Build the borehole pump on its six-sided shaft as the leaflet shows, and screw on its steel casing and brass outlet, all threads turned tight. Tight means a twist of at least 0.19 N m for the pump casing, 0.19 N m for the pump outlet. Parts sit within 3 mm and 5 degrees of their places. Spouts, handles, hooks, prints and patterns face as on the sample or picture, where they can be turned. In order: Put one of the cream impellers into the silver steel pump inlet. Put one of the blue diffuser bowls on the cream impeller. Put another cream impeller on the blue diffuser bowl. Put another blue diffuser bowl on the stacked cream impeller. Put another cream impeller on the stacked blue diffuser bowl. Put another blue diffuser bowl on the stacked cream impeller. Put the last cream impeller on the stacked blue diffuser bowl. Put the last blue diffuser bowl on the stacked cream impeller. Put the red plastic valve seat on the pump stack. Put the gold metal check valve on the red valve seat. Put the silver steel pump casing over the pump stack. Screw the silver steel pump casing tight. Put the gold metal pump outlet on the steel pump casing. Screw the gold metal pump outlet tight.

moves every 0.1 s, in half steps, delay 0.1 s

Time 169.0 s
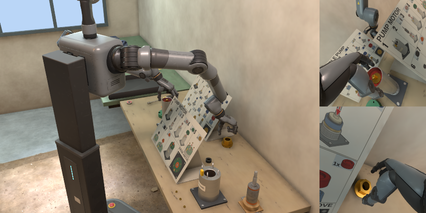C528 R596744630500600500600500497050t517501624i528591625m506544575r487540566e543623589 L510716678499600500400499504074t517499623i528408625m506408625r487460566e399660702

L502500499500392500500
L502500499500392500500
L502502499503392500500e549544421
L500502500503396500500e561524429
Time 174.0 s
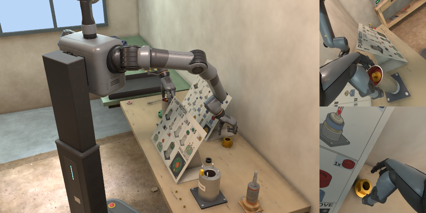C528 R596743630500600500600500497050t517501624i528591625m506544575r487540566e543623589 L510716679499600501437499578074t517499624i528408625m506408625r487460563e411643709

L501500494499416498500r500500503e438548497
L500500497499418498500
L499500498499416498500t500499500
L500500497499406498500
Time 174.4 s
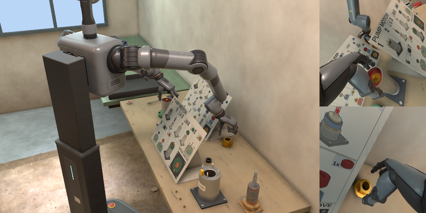C528 R596744630500600500600500497050t517501624i528591625m506544575r487540566e543623589 L510716678499600500403499525075t517499624i528408625m506408625r487460567e400655706

L502500499502396499500
L502500499503392500500
L500502500501392502500
L500502500501392502500e554540424
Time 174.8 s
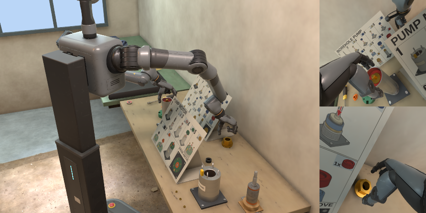C528 R596743630500600500600500497050t517501624i528591625m506544575r487540566e543623589 L510716678500600499414499450074t517498624i528408625m506408625r487460567e403671689

L500502500503400500500e562520436
L500500500503424500500
L498500501501448502500
L497500500501468502500
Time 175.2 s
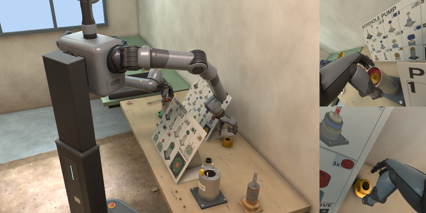C528 R597744630500600500600500497050t517501624i528591625m506544575r487540566e543623589 L510716678501600500462500408074t517498624i528408625m506408625r487460567e413675678

L499500498501484502500
hold
hold
L500498500t500496500i500504500m500504500
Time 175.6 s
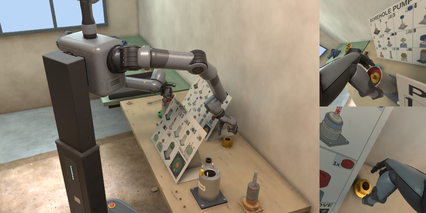C528 R596744630500600500600500497050t517501624i528591625m506544575r487540566e543623589 L510716678500600500472500404074t517498624i528408625m506408625r487460567e415675676

L499498498t500490500i499510500m500510500
L499498498500502500500t500496500i500501500m500502500
L497500500500504500500t501487500i500505500m500506499r500500498
L499500498500514500500t501479498i499510500m500510499r500500497
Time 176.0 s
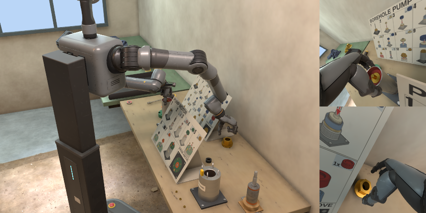C528 R596744630500600500600500497050t517501624i528591625m506544575r487540566e543623589 L510716677500600500471500404062t517492624i527413625m506413625r487460567e415675676

L500500500500528500500t502471496i499515499m500515498r500500497
L500500500500558500500r500500497e461488553
L501500502500586500500t502471494i499516498m500516497r500500497
L501498502499596498500r500500497
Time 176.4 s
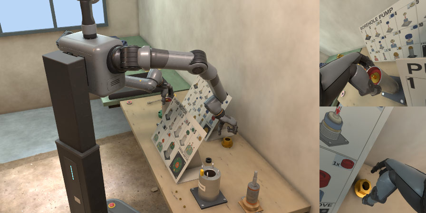C528 R596744630500600500600500497050t517501624i528591625m506544575r487540566e543623589 L510716677499600501442500419057t516489624i527415625m506415624r487460563e410674682

L500498500499598498500r500500497e452456573
L502498499500598497500t503473495i499514499m500514497r500500497
L502498499499598498500t502477497i499512499m500512498
L502498499500598500500t502481498i499510500m500510499r500499498
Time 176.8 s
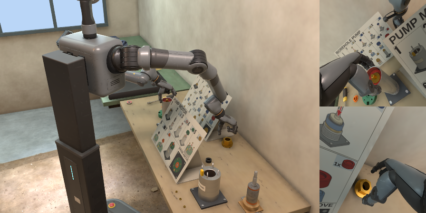C528 R596743630500600500600500497050t517501624i528591625m506544575r487540566e543623589 L510717678500600500401500490057t516489624i527416625m506416624r487460559e399661701

L502498499500594500500t502486499i499507500m500507499
L503498500499586498500t502488499i500506500m500506499r500499499
L501498502499582498500t502487499r500499499
L501498502500580500500t502481498i499508500m500508499r500499499
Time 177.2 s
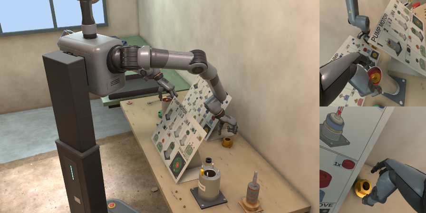C528 R596744630500600500600500497050t517501624i528591625m506544575r487540566e543623589 L510717678500600501412500548058t517490624i527416625m506416624r487459557e404647709

L501498502501582502500t501476497i499511499m500511498r500499499
L502498499500586500500t501474496i499512499m500512498
L502498499500592500500i499513499
L502498499500598500500t500475496i499512499
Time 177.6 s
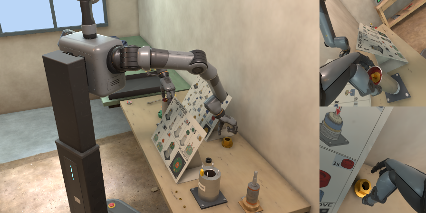C528 R596743630500600500600500497050t517501624i528591625m506544575r487540566e543623589 L510717678501600501467500594057t518489624i527415625m506416624r486457556e421642705

L500500500501600502500t500477497m500511498
L500498500500590503500t500478497i499511499
L499498498500554503500t500480497m500510498
Lt500481498i499510500
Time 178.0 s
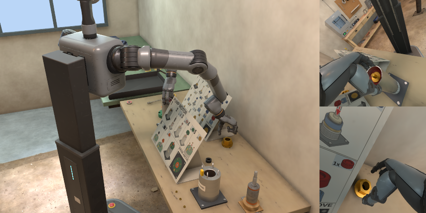C528 R597744630500600500600500497050t517501624i528591625m506544575r487540566e543623589 L510716678501600499526500596057t518489624i527415625m506416625r486457556e438640691

Lt500482498m500509499
Lt499483498
Lt500482498
Lt501481498m500510498
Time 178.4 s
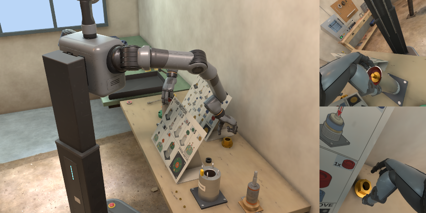C528 R596744630500600500600500497050t517501624i528591625m506544575r487540566e543623589 L510716678501600500527500596057t517489624i527415625m506415625r486457556e438640691

Lt500491500i500505500m500505500
Lt501500500i500499500m500499500
L498500501500494500500t500501500
L498500501500490500500t500501500i500498500m500498500
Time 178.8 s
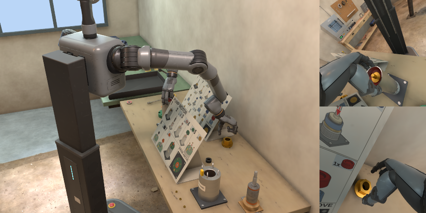C528 R596744630500600500600500497050t517501624i528591625m506544575r487540566e543623589 L510716678500600500527500596060t517491624i527414625m506414625r486457556e438640691

L500500500500464500500t500501500i500498500m500498500e462500536
L500500500501424502500t500503500i500497500m500497500
L497500500500400500500t500508500i501493500m500494500r500501504
L496498501499392498500t500507500i501495500m500496500r500502506e398502568
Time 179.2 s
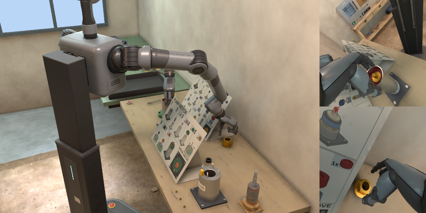C528 R597744630500600500600500497050t517501624i528591625m506544575r487540566e543623589 L511717678500600501477499597069t517495624i528410625m506410625r487458557e424642702

L496498498499400498500t500504500i500498500r500502507
L496500495497410500500i500501500r500501506
L501500494497416500500r500500504e437520515
L501500494499420498500
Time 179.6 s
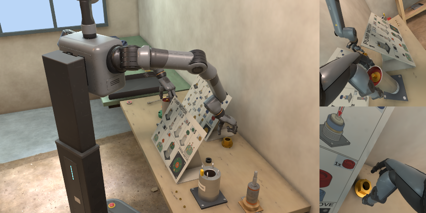C528 R596744630500600500600500497050t517501624i528591625m506544575r487540566e543623589 L510716678499600501419498559075t516499624i528408625m506408625r487460565e408642710

L499500496499420498500r500500501e450562484
L499500498499416498500r500500501
L499502498500406497500
L500502497502396499500
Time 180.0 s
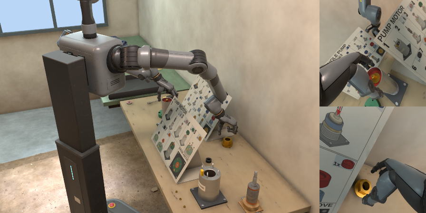C528 R596743630500600500600500497050t517501624i528591625m506544575r487540566e543623589 L510716678499600500400499498074t516499624i528408625m506408625r487460566e400658704

L502500499502392499500e514576429
L502500499502392499500
L500502500501392502500
L500502500501402502500e563524435
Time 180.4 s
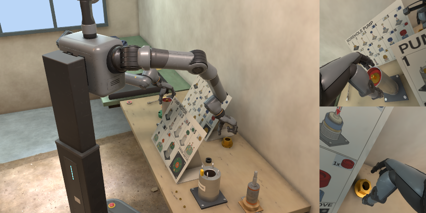C528 R596744630500600500600500497050t517501624i528591625m506544575r487540566e543623589 L510716677501600499426500433074t516499624i528408625m506408625r487460567e403669692

L499500498501422502500
L497500500501448502500
L497500500501470502500
L500500500501484502500
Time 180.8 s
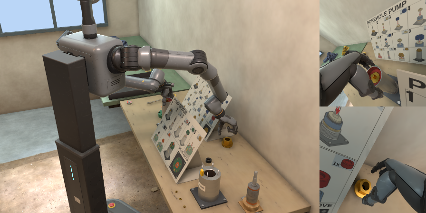C528 R597744630500600500600500497050t517501624i528591625m506544575r487540566e543623589 L510716677500600500470500405074t516499624i528408625m506408625r487460567e414674679

L500500500
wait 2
Lt500499500m500501500
L498500501502502499500t500494500i499505500m500507500
Lt500489500i499510500m500510500
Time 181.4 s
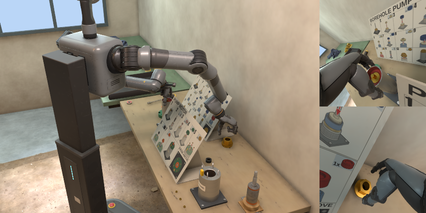C528 R596744630500600500600500497050t517501624i528591625m506544575r487540566e543623589 L510716677500600500472500404073t516499624i528408625m506409625r487460567e415674678

L498500501500504500500m500505500
L500500500500514500500t500497500i500503500m500500499
L500500500500528500500t500497500i500501500m500503499e482492528
L500498500500556500500t501485499i500506500m500509499r500500498
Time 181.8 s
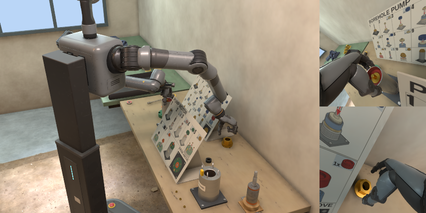C528 R597744630500600500600500497050t517501624i528591625m506544575r487540566e543623589 L510717678500600501465501406061t516492624i527415625m506414625r487460567e413673681

L500498500500584500500t502474497i499512499m500514498r500500497
L500498500500598500500t502471496i499513499m500515497r500500497e444464574
L500498500499598498500t502470495i499515499m500517497r500500497
L500498500499598498500r500500497
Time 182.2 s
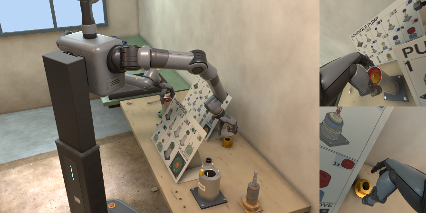C528 R596743630500600500600500497050t517501624i528591625m506544575r487540566e543623589 L510717678500600501416500446057t516490624i527416625m506416625r487460564e402666696

L502498499500598500500r500500497e487430565
L502498499500596500500r500500497
L500498500499590498500t503473496i499513499m500515497
L500498500499584498500t503475496i499512499m500514497r500499497
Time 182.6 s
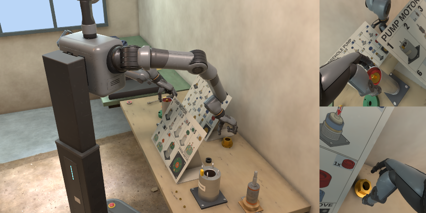C528 R596744630500600500600500497050t517501624i528591625m506544575r487540566e543623589 L510717678500600501400500508057t515490624i527416625m506416625r487460560e401654706

L501498502500578500500t503477497i499511499
L501498502501576502500t503478497i499510499m500513498e551460499
L501498502501578502500t502478497r500499499
L500498500500582500500t501478497m500512498
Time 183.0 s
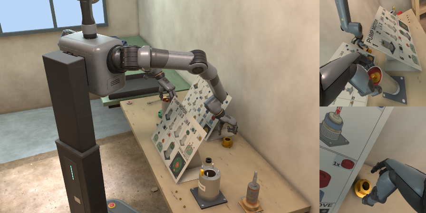C528 R597744630500600500600500497050t517501624i528591625m506544575r487540566e543623589 L510717678500600501428499570057t517490624i527416625m506417625r487458557e413639710

L500498500500590500500t500479497r500499499
L500498500498596501500i499510499
L500500500500598503500
L499500498501596502500
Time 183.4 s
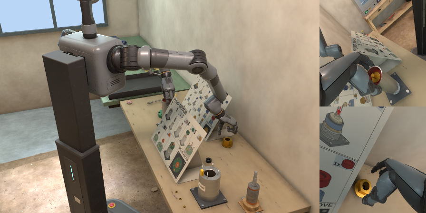C528 R596744630500600500600500497050t517501624i528591625m506544575r487540566e543623589 L510717678501600500480500598057t517490624i527416625m506416625r486457556e425641702

L497498500501566502500e567484443
L497498500501528502500
Lt500481498i499509500m500511498
hold
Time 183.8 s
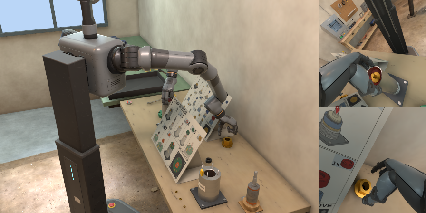C528 R597744630500600500600500497050t517501624i528591625m506544575r487540566e543623589 L510717678501600500528500596057t517490624i527416625m506417625r486457556e438639691

hold
hold
Lt501480498
Rt500498500i500503500m500500508
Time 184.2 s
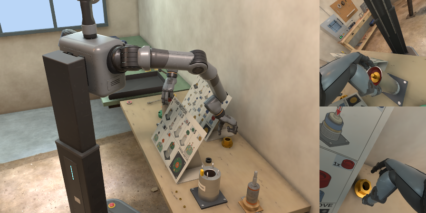C528 R597744630500600500600500497050t517501624i528591625m506544575r487540566e543623589 L510717678500600500528500596057t516490624i527416625m506416625r486457556e438639691

Rt500493500i501509500m500508528
Rt500489499i501512499m500535545
Rt500489498i501510498m500557538
Rm500546519
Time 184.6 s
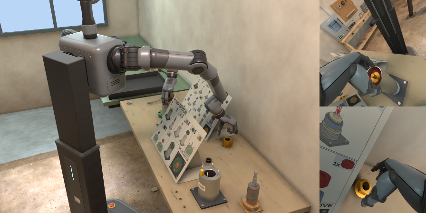C528 R597744630500600500600500497067t516494624i529601625m506553606r487540566e543623589 L510717678500600500528500596057t516490624i527416625m506416625r486457556e438639691

Ri500502499m500528502
Rm500513499
hold
hold
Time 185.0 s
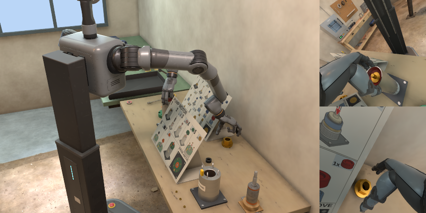C528 R597744630500600500600500497096t516487622i529602625m506605624r487540566e543623589 L510717678500600500528500596057t516490624i527416625m506416625r486457556e438639691

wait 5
Lt502479498m500512498
hold
hold
hold
R499502498500498500500t500510502i500499500m500496500 Lt502485499i500507500m500508499
R499506498500496500500t500515502i499493500m500490500 L500498500500498500500t500496500i500502500m500502500
R499510498500494500500t500516501i499490499m500487500 L500498500500492500500t500501500i500499500m500499500
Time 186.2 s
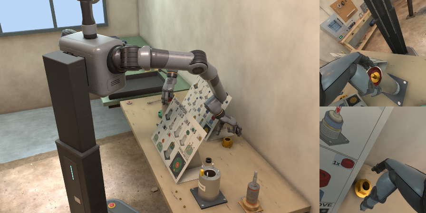C528 R597744630500600500600500499088t516496624i528598626m506602624r487540566e543624589 L510717678500600500527500596059t516491624i527416625m506416625r486457556e438639691

R497514500500494500500t500512500i499492499m500487500 L500500500500482500500t500501500i500499500m500499500
R497518500500494500500t500505500i499492499m500487500 L500500500500450500500t500501500i500498500m500498500
R498520501500494500500t500505500m500495500 L500500500500418500500t500502500i500498500m500498500
R500518500500494500500i500495500m500495500 L498498501500402500500t501506500i501494500m500494500r500501502e408502571
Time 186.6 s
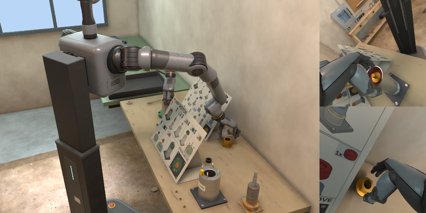C528 R597748630500600500600500503063t517507624i527587625m506587624r487540566e543627590 L511717678500600501491499600063t516493624i527413625m506414625r486457556e428641700

R497518500t500504500i500499500m500499500 L497498500499400498500t501506500i501494500m500494500r500501505
R499516498500498500500t501510500i500497500m500495500r500501498 L497500497499408498500i500496500r500501505
R500514500t500501500i500498500m500499500r500501500 L499500496499418498500r500501505
R502512499t500498500m500499500r500500501 L499500496499428498500r500501505e451504519
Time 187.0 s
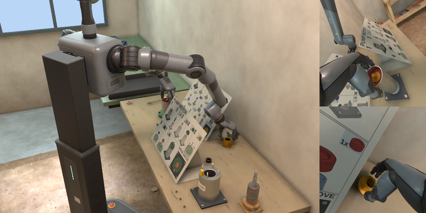C528 R596751630500600500600500505053t517514624i527584625m506584624r487541565e542630591 L510717679499600501434498575074t516499624i528408625m506408625r487459561e415639709

R500514500 L499500496497440500500r500501505
R500512500 L500500497497456497500
R500510500 L500500500500472497500t500499500
R500508500 L499500498500486500500
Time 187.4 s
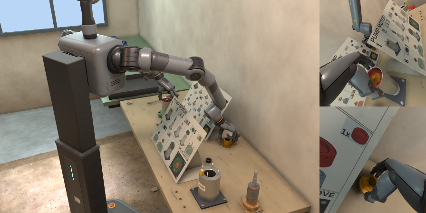C528 R596754630500600500600500505057t517511624i527583625m506584624r487540567e541632592 L510717678500600500410500543075t516499624i528408625m506408625r487460566e407641711

hold
hold
hold
hold
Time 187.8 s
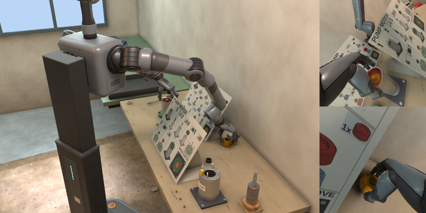C528 R596755630500600500600500505057t517511624i527583625m506584624r487540567e541633592 L510717678500600500408500540074t517498624i528408625m506408625r487460567e405643711

hold
hold
hold
R501500502
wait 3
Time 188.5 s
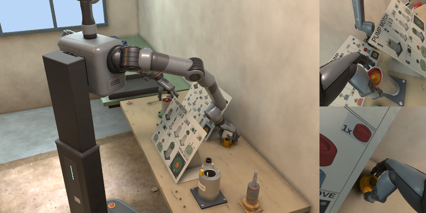C528 R596755630500600500600500505057t517511624i527583625m506584624r487540567e541634592 L510717678500600500408500540074t517498624i528408625m506408625r487460567e406643711

L498500501t500495500i500503500m500505500
L498500504t500490500i499509500m500510500
Lt500495500i499510500m500506500
L498500501500502500500t500496500i500503500m500505500
L500500500500514500500t500496500m500503499
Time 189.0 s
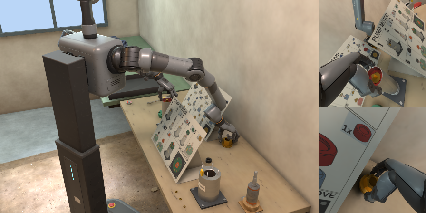C528 R596755630500600500600500505057t517511624i527583625m506584624r487540567e541634592 L510717678500600500409500540061t517492624i527415625m506415625r487460567e405643711

L500500500500526500500t501484499i500505500m500508498r500500498
L498502501500546500500t502474496i499512499m500513497r500500497
L500502500500564500500t502472496i499513499m500514497r500500497e541486490
L502500499500558500500t501471495i499516499m500517497r500500497
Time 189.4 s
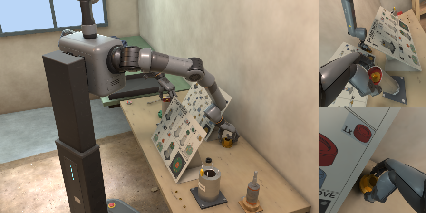C528 R596755630500600500600500505057t517511624i527583625m506584624r487540567e541633592 L510717679500600501427500568057t517489624i527415625m506416624r487460564e411638711

L500498497500532500500t501472495r500500497
Lt501474496i499514499m500515497r500500497
Lt502476497i499511499m500513498r500500497
Lt502478497i499510499m500512498
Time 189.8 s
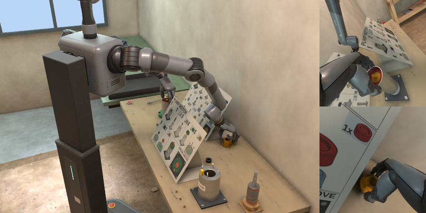C528 R596755630500600500600500505057t517511624i527583625m506584624r487540567e541634592 L510717678500600500437500578057t516490624i527416625m506417625r487460560e414639709

Lt502480497i499509499m500511498r500499497
Lt502478497i499510499m500512498
L500500500500502500500t503467493i499516498m500517496r500499499
L498500501500506500500t503465493m500518496r500499499
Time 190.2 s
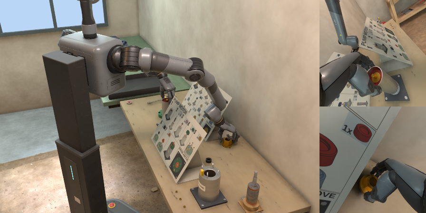C528 R597755630500600500600500505057t517511624i527583625m506584624r487540567e541634592 L510717678500600500437500578057t516490624i527416625m506417625r487459557e414639709

L498500501500514500500t503464492i499518498m500519496
L500500500500526500500r500499499
L499500498500536500500t503466493i499517498
L499500498500540500500t502468494i499516498m500517496
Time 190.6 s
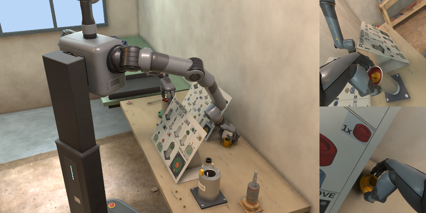C528 R596755630500600500600500505057t517511624i527583625m506584624r487540567e541634592 L510717678500600500449500586056t516489624i527416625m506417625r486458556e416640708

L499500498500542500500t502471495i499515499m500516497
L500500500500542500500t502473496i499513499m500515497
L500500500500542500500t502475496i499512499m500514497
L500500500500544500500t502476496m500513497e543492470
